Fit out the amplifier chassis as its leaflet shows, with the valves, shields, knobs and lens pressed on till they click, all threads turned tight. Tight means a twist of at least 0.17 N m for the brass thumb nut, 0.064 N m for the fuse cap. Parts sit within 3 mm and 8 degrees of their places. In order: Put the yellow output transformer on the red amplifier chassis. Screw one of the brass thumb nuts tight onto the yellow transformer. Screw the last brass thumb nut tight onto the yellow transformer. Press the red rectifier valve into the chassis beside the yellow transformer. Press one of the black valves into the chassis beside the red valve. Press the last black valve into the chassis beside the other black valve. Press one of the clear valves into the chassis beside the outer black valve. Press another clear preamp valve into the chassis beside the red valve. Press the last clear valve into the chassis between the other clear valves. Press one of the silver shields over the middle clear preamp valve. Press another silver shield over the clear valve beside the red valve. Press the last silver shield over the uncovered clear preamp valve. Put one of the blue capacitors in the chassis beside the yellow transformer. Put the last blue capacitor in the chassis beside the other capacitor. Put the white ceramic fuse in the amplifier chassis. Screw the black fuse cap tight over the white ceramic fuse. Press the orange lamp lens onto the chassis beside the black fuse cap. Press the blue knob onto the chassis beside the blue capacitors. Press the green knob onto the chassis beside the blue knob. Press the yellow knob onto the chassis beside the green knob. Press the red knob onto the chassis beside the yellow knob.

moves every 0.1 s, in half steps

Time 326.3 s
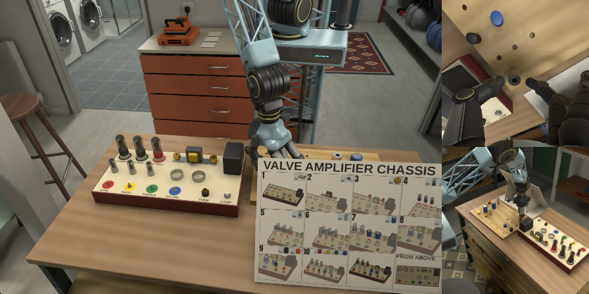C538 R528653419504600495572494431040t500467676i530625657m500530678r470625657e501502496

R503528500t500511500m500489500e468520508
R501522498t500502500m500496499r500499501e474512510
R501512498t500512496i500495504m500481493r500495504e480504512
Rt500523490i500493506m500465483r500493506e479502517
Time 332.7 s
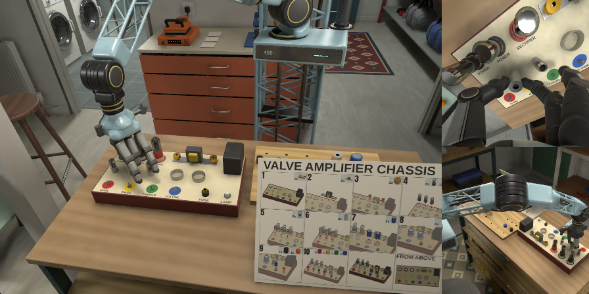C538 R421649432503600496572494430020t500477674i530594677m500520676r470595676e461526529

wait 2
R504506498t500515495m500476491
R504502498t500501500m500499500
R504502498t500499500m500501500
R503502500
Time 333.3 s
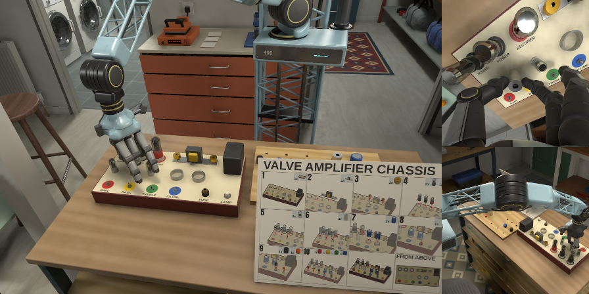C538 R421649432504600496572494431024t500475675i530594677m500522677r470595676e461525529

R503500500t500500499
R503496500t500500499m500500499
R504484498t500496500i500502499m500504500r500502499
R504466498t500490501i500516492m500511501r500515492
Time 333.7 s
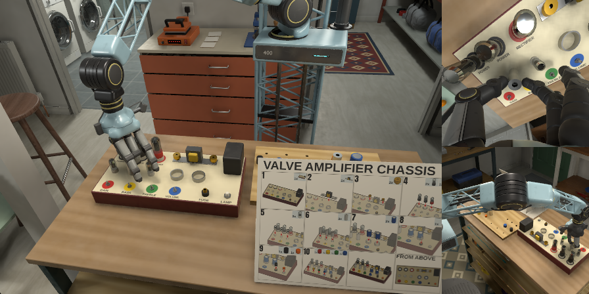C538 R421646432504600496572494431029t500472674i530596676m500525676r470596675e461525529

R513440500t500487501i500523487m500512502r500517491
R527424501t500491501i500520487r500516490e506470525
R557428502500498500500t500496501i500514489r500515489e510462529
R583444505501496498500i500508493r500512490
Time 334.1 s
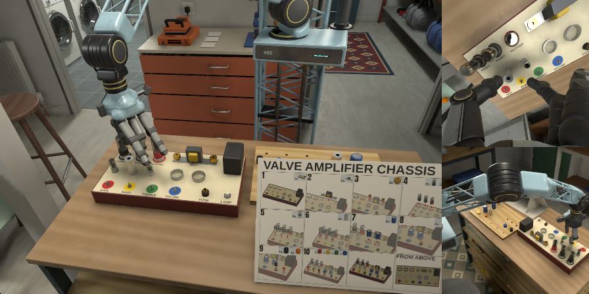C538 R429632433503600495572494431049t500462676i530618663m500535678r470618662e465515532

R603466505501494498500i500508493r500509493
R610484506i500505496
R613498506501496498500i500505496e516470512
R612504505501494498500e513478510
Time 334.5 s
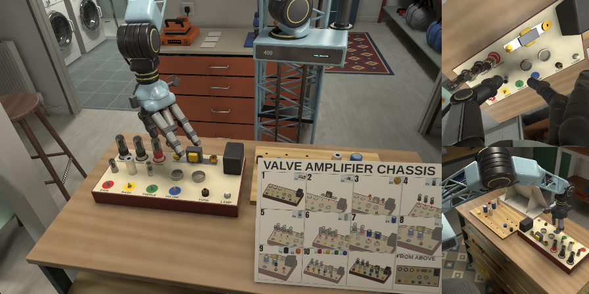C538 R452629434504600496575495434049t500462676i530623658m500535678r470624657e473503534

R612508505e515480507
R613510506501496498500e517480504
R614508504501496498500i500502498e517480501
R613508503501494498500e517482498
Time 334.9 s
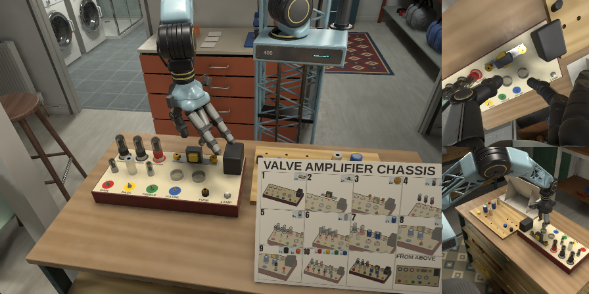C538 R476630435504600496577495436049t500462676i530623659m500535678r470624657e480496532

R611508499500494500500e517484495
R612510497
R613508493501496498500i500503497
R613510490500494497500
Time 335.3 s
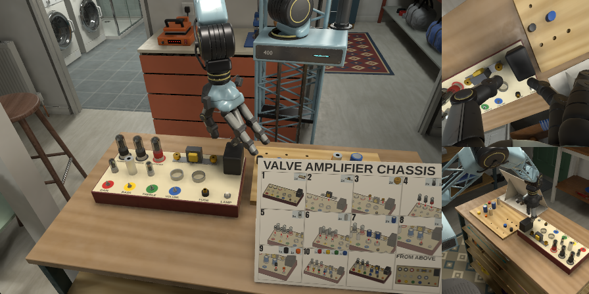C538 R499631434504600497579495439049t500462676i530623659m500535678r470624657e488491526

R611510486500494497500
R612510485501494498500e517498475
R613510480e517502472
R611510476500496500500e519504469
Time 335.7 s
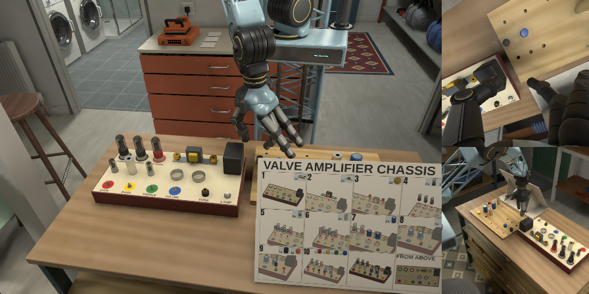C538 R522633431504600497581495442049t500462676i530622659m500535678r470624657e496489516

R608508474500496500500
R609510472500494500500
R607510468500494497500
R607510465500494497500
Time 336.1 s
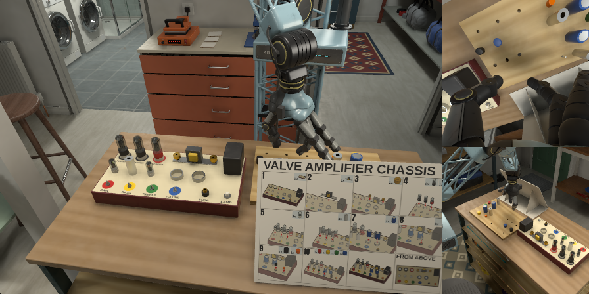C538 R545634424505600497583494445049t500462676i530622659m500535678r470624657e506490505

R605510461e523516462
R606510460500496500500e524518460
R606510460500494500500e526518462
R605510458e530518462
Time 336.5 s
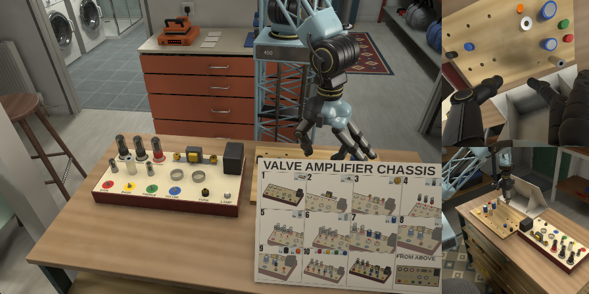C538 R567636416505600498585494448049t500462676i530622659m500535678r470624657e516495492

R605510458498496499500e532518464
R605512458498494499500e532520464
R604516460498494499500e533522462
R598526461500496500500e533528462
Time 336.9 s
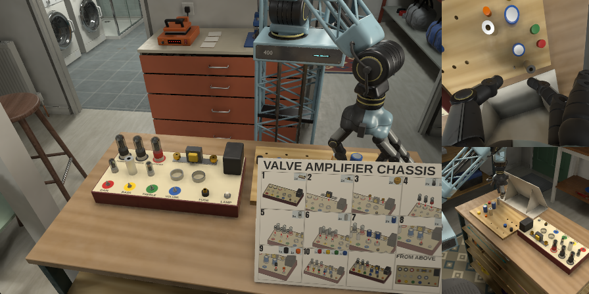C538 R588638407506600498587494451049t500462676i530622659m500535678r470624657e527501480

R579542468500496500500
R556556478
R527552488
R508538496
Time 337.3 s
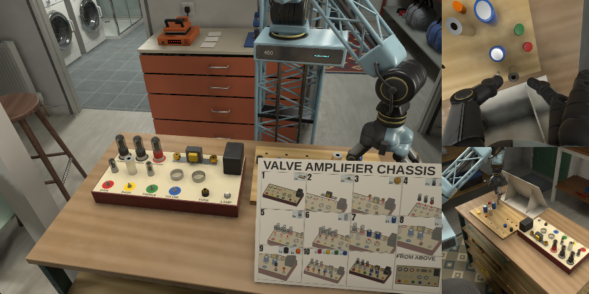C538 R598648404505600498587494452049t500462676i530622659m500535678r470624657e536509471

R498522499
hold
R501506496
hold
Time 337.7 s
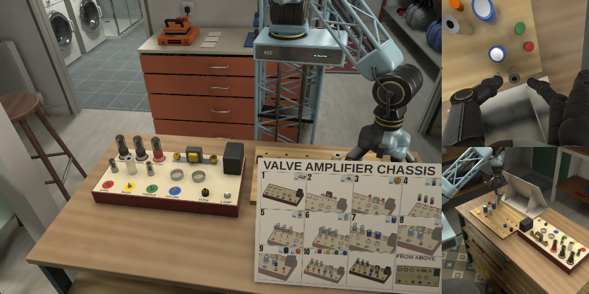C538 R598650404506600498587494452049t500462676i530622659m500535678r470624657e536510470

R504504498
hold
hold
hold
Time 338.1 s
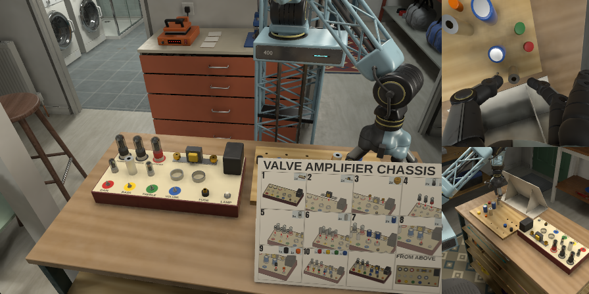C538 R598650404506600498587494452049t500462676i530622659m500535678r470624657e536510470

hold
R501504498
R501506498
hold
hold
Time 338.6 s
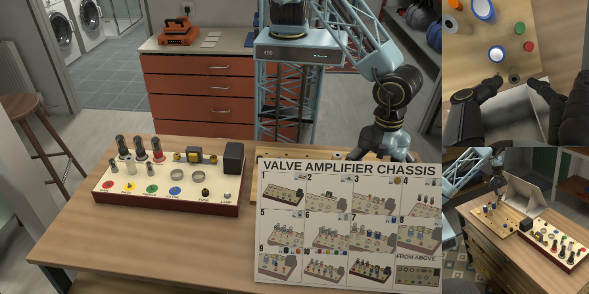C538 R598650404506600498587494452049t500462676i530622659m500535678r470624657e536511470

hold
R500514497t500504500i500502498m500496500
R497524498497500500500t500507500m500493500
R497532498t500510500m500490500
R500532497t500511500i500503497m500489500
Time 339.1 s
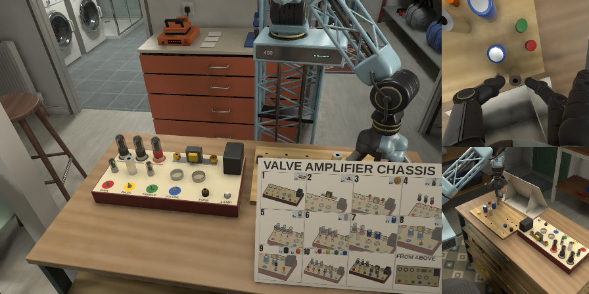C538 R597653403506600496587493452037t500468676i530621660m500529678r470624657e537512469

R501528498t500512500m500489500
R501522498t500508497i500502498m500488496r500498502
R501512498t500518493i500499501m500472488r500493506
Rt500527487i500496503m500458477r500493506e471496510
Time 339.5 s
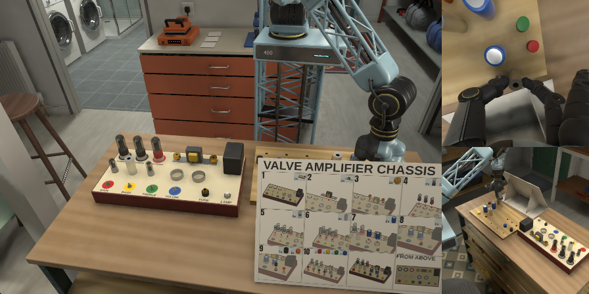C538 R597657403506600496587493452021t500476675i530620661m500521677r470622659e537514467

Rt500527487i500493505m500458477r500492506
Rt500528487i500492506m500457476r500492506
Ri500492505r500492506
R501502498t500528487i500492505r500492505
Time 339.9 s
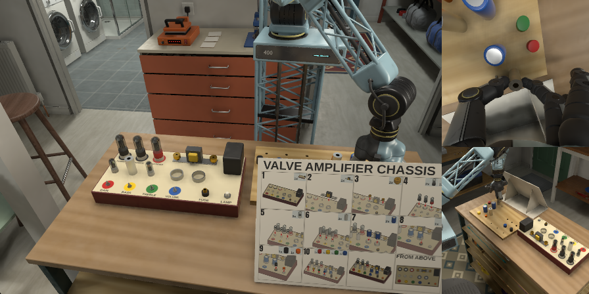C538 R597657403506600496587493452020t500477674i530611668m500520677r470612667e536514467

R500486500i500492505m500456475r500492505
R493466505500504500500i500492505r500493504
R475448516500510500500i500493504r500492504
R452444528500518500500
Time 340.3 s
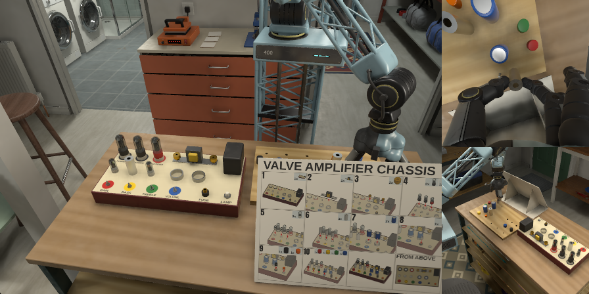C538 R595651405506600496586493449020t500477675i530601674m500520677r470603673e535509471

R430452539500526500500i500497501r500494503
R416464548502532501500i500498501r500494502e439432579
R410474551503534500500i500497501
R409478553503536500500
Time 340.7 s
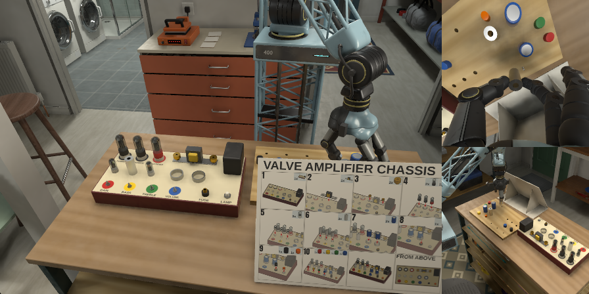C538 R578642415505600495573493432020t500477675i530598675m500520677r470595676e528496485

R408480554500536500500
R408480554502534501500i500498501
R406480553503534500500e453454585
R407480549503536500500e453460585
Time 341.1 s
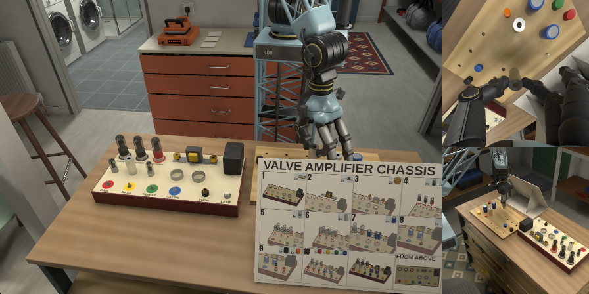C538 R558637426504600494553493415020t500477674i530595676m500520677r470594676e523485499

R404480546502536501500e457464583
R404480541502534501500
R402480537502534501500
R398480531502534501500
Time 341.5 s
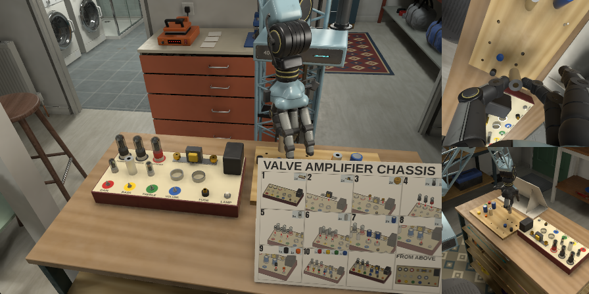C538 R537632436502600493529493405020t500477674i530595677m500520677r470594676e518478513

R398478526502534501500
R397478520502534501500e459488562
R395480513500536500500
R393480506500536500500
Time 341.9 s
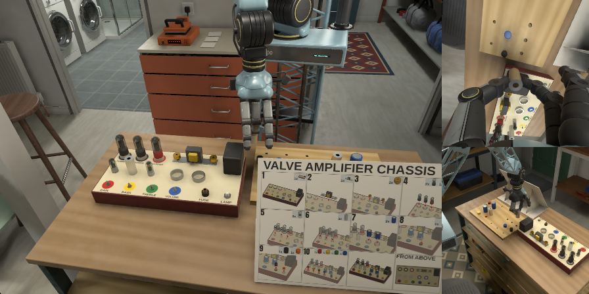C538 R515627441500600493504493400020t500477674i530595677m500520677r470594676e514474524

R395480500502534501500
R396480496502534501500
R393480489502536501500
R393480486500536503500e455518518
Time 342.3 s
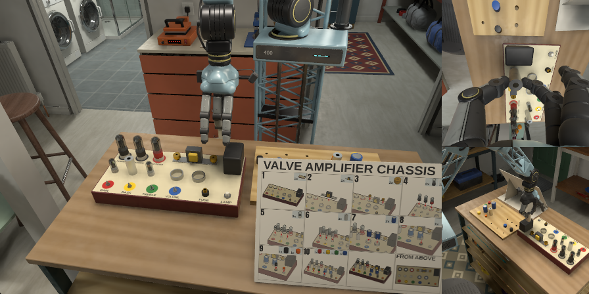C538 R492622441499600494478494403020t500477674i530594677m500520677r470594676e510475528

R395480480499534502500e454522512
R396480476499534502500e455526505
R396482473502534501500
R396486473502536501500
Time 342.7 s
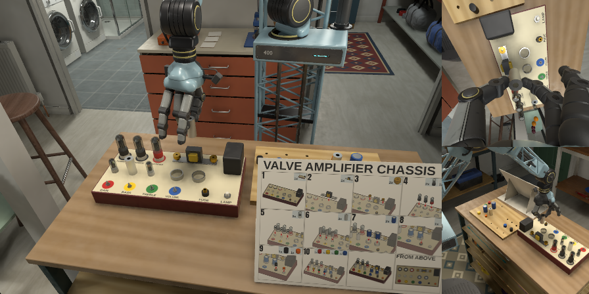C538 R469617437497600495454494411020t500477674i530594677m500520677r470594676e503479527

R396496473499536502500
R398506475499534502500
R400524474500532503500
R411544477500530503500
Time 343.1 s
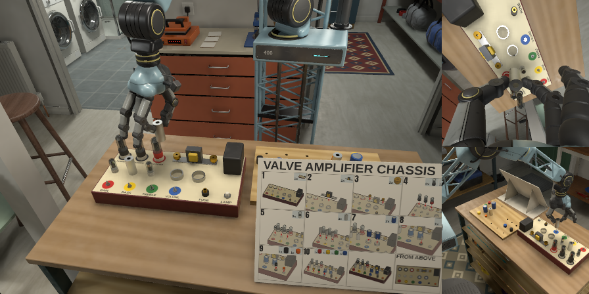C538 R446618432496600496433494426020t500477674i530594677m500520677r470594676e496487521

R437564483499522502500e440564475
R462570490499514502500e447558483
R484556495e462544490
R500536497e474528497
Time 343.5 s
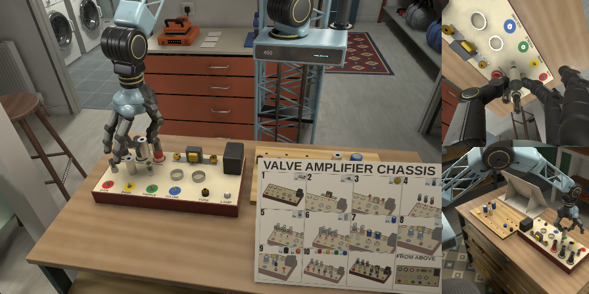C538 R436630430496600496425495434020t500477674i530594677m500520677r470594676e489497516

R504518498e480518502
R504512498e481516505
R504510498e479516507
hold
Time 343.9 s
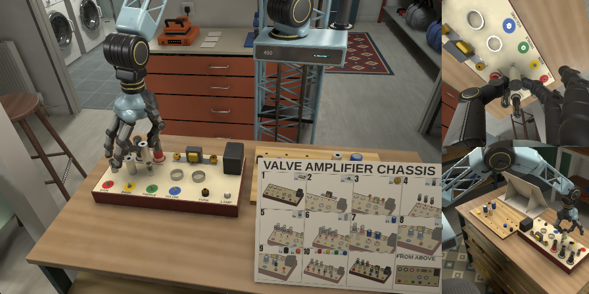C538 R436633429495600496425494434020t500477674i530594677m500520677r470594676e488498515

hold
hold
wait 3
R503500500
hold
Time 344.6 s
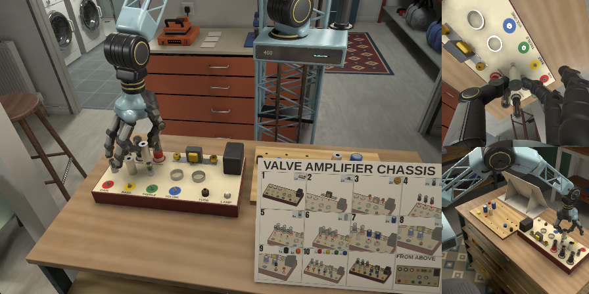C538 R436633429495600496425494434020t500477674i530594677m500520677r470594676e488498515

hold
hold
R503512500
R504522501502500501500
R504532501
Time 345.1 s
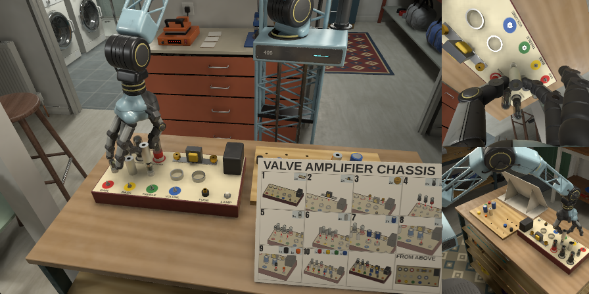C538 R436635430495600496425494434020t500477674i530594677m500520677r470594676e488498514

R504536498
R501540498
R501540498
R503538500
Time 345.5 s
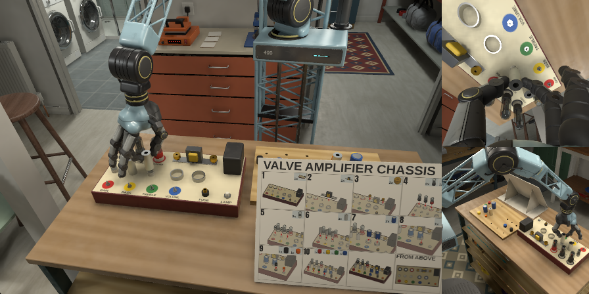C538 R437643430495600496425494434020t500477674i530594677m500520677r470594676e486502511

R503532500
R503528500
R503524500
R503522500
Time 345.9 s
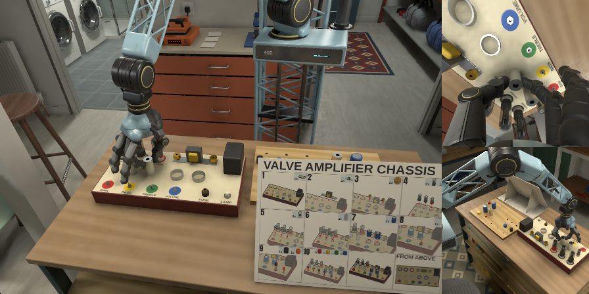C538 R437649430495600496425494434020t500477674i530594677m500520677r470594676e485505509

R503520500
R503528500
R503530500t500529487
R503520500m500455475
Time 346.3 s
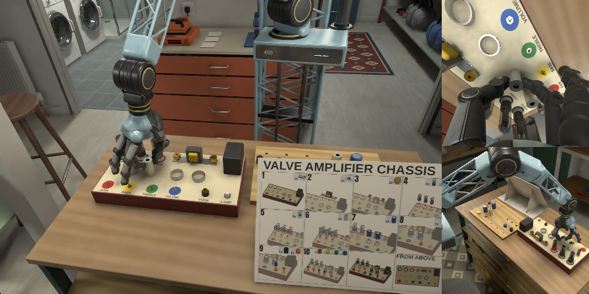C538 R437649430494600496425493434019t500478674i530594677m500521677r470594676e485505509

R503508500e475518516
R503508500
R503508500
hold
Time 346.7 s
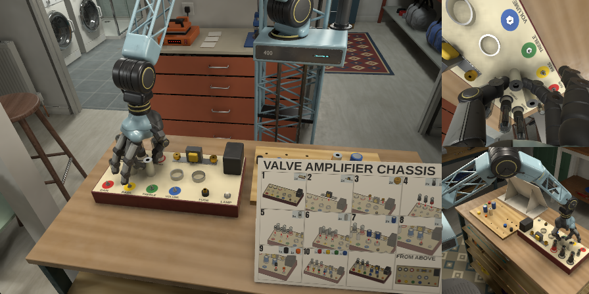C538 R437649430495600496425493434020t500478674i530594677m500521677r470594676e485506510

hold
R503506500t500515494m500475490
R503502500t500501500m500499500
Rt500499500m500500501
R503500500m500499500
Rt500499499m500499499
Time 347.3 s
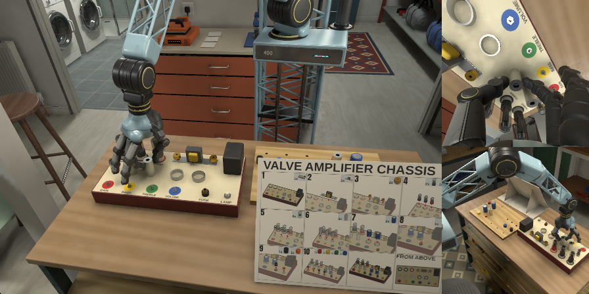C538 R437649430495600496425494434024t500476675i530594677m500523678r470594676e485505510

R501496498t500499500i500502499m500500499r500502499
R501484498t500495500i500506497m500505499r500506498
R503466500t500489501i500517491m500510500r500517491
R513442500t500487501i500517490m500511500r500520489
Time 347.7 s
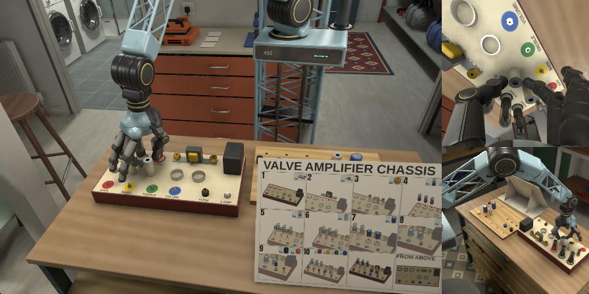C538 R437645430495600496425494434034t500471675i530602673m500528677r470602673e486503511

R527426501t500491501i500516489m500507501r500519488
R557430502500498500500t500496501i500514490r500513490
R586450505i500511492r500508493
R603474505501496498500i500507494r500504496e528462520
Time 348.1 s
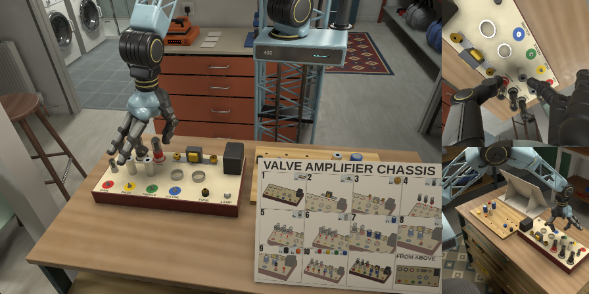C538 R447631430495600496426493433049t500463676i530622660m500535678r470619662e495492515

R610492506501496498500e524470514
R609504508i500502498e524476509
R613512506501496498500i500505496
R613514506
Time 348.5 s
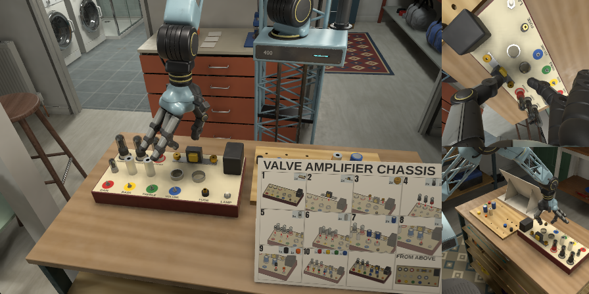C538 R470631432495600496427494432049t500463676i530622659m500535678r470620661e504484515

R612516505500496500500i500502498
R610516506500496500500
R612516507501496498500
R612516507501496498500e521490499
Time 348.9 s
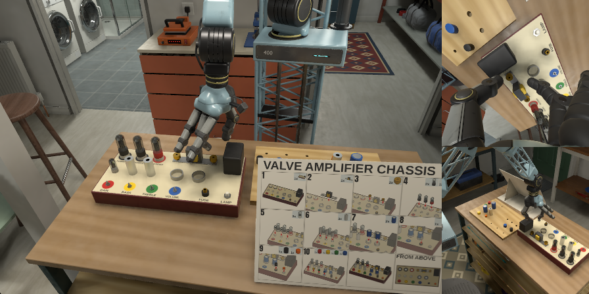C538 R494634433495600496429493430049t500463676i530624657m500535678r470620661e516480512

R610514506e522490497
R610514506500496500500e527490496
R610516506500496500500
R612516507501496498500
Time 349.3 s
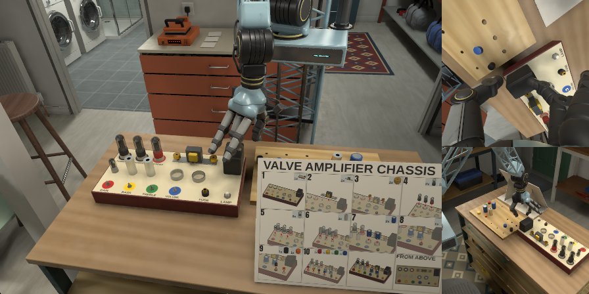C538 R517636435495600495431493428049t500463676i530624657m500535678r470620661e526477508

R612516505501496498500
R613516506501496498500
R613516506500496500500
R610516506500496500500e532496492
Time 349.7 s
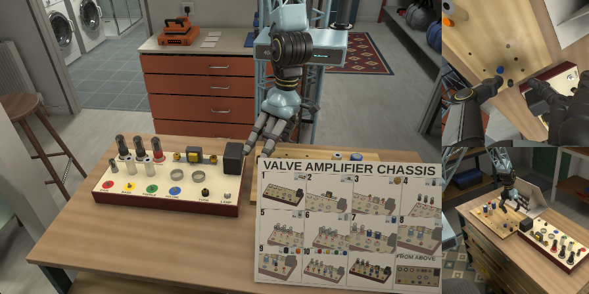C538 R540639436495600495433493426049t500463676i530624657m500535678r470620661e538476503

R610516506500496500500e527498491
R610518506501496498500e530500491
R610516506501496498500e537500492
R612516507e539500493
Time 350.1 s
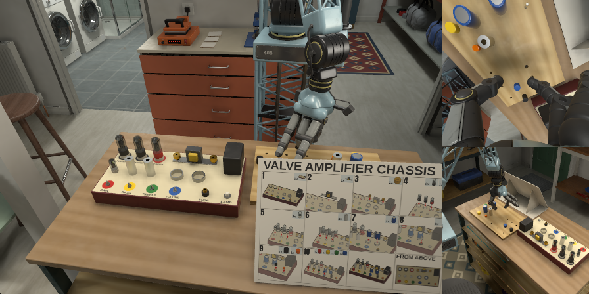C538 R563642438496600496435494424049t500463676i530624657m500535678r470620661e550477499

R609516508500496500500e537500492
R596524505
R577528503
R543532501500498497500
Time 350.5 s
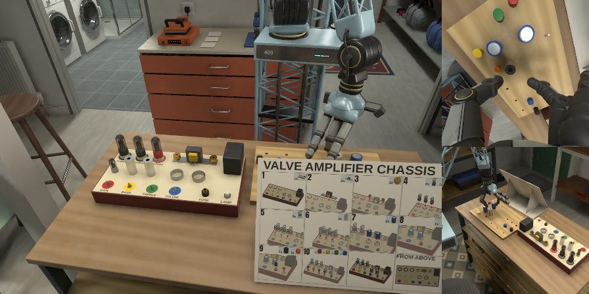C538 R583646439495600496437493423049t500463676i530624657m500535678r470620661e562479493

R514532498
R495524496
hold
hold
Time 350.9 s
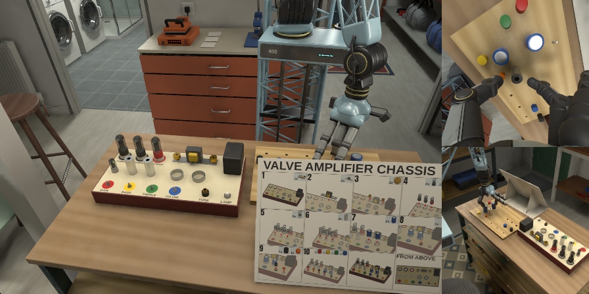C538 R587650440496600495437494422049t500463676i530624657m500535678r470620661e561482490

hold
hold
R507504498
hold
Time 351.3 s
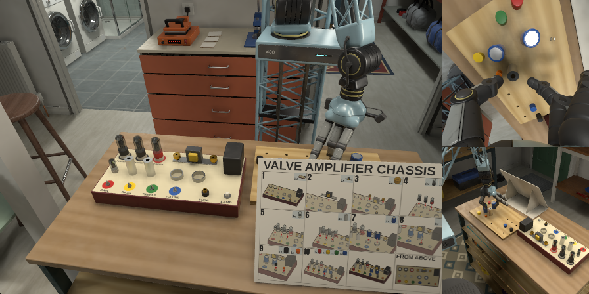C538 R584650439497600495437495423049t500463676i530624657m500535678r470620661e561482490

R511502499500500503500
hold
hold
hold
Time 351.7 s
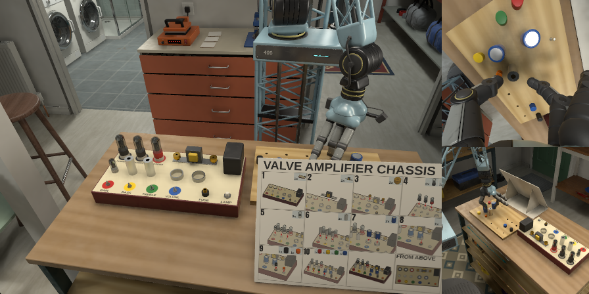C538 R584650439496600495437494423049t500463676i530624657m500535678r470620661e564481491

hold
R504506498
R502508497
hold
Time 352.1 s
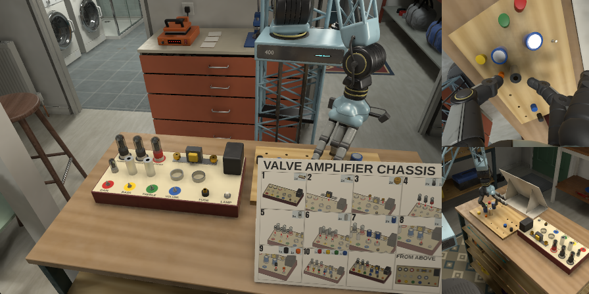C538 R586650439496600495437494422049t500463676i530624657m500535678r470620661e565481490

hold
hold
hold
R489514494t500503500m500496500
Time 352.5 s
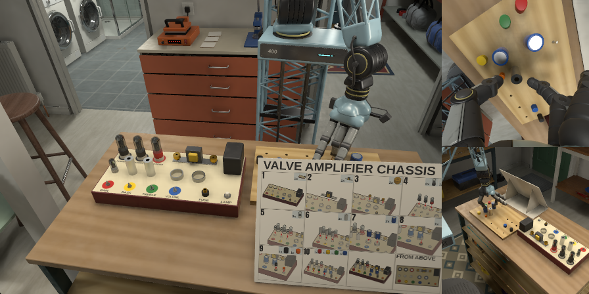C538 R587650439496600495437493422049t500463676i530624657m500535678r470620661e562482490

R487526494t500507500m500493500
R494532495501498498500t500510500m500490500
R500534497t500511500m500489500
R504528498t500511500m500489500
